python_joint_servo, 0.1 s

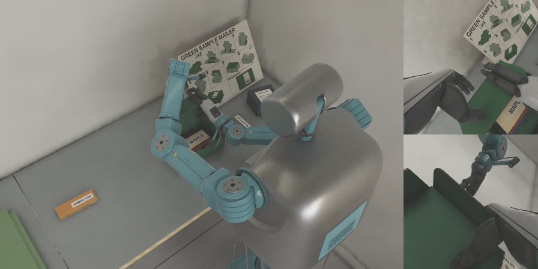R joints 32 14 -57 89 -73 -50 96, 596 -43 1007, 91 7 -42, 42 3 91, 96, tips 15 -12 123, 21 108 123, 4 107 125. L joints 78 5 -54 64 44 -91 33, 599 35 1065, -20 4 -98, -96 20 21, 50, tips 15 -14 124, 21 -79 126, 4 -79 125. Torso joints 362. Base. Camera -342 675 2181, 51 -41 -75, -62 -78 1
right.servo_j([0.559, 0.250, -0.987, 1.558, -1.280, -0.865, 1.680])
right.gripper.move(0.096)
right.move_thumb(0.015, -0.012, 0.123)
right.move_index(0.021, 0.108, 0.123)
right.move_middle(0.004, 0.107, 0.125)
left.servo_j([1.367, 0.081, -0.943, 1.116, 0.762, -1.581, 0.574])
left.gripper.move(0.050)
left.move_thumb(0.015, -0.014, 0.124)
left.move_index(0.021, -0.079, 0.126)
left.move_middle(0.004, -0.079, 0.125)
torso.move(0.362)
base.move(0.000, 0.000, 0.000)

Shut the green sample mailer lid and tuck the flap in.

right.servo_j([0.561, 0.248, -0.987, 1.549, -1.285, -0.864, 1.687])
right.move_index(0.022, 0.112, 0.121)
left.servo_j([1.348, 0.076, -0.949, 1.099, 0.758, -1.571, 0.570])
left.gripper.move(0.051)
left.move_middle(0.004, -0.080, 0.125)
